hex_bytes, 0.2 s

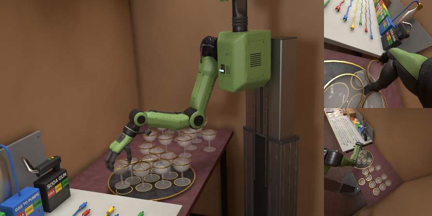R -233 640 1385, -11 98 14, -79 0 -62, 76, tips 15 3 125, 24 94 126, 6 94 125, -10 43 56. Base. Camera 774, -2 28 96, 100 8 0

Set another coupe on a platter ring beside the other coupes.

8187F584F7FD8017F15BC800800800800800800800800800800800800800800800
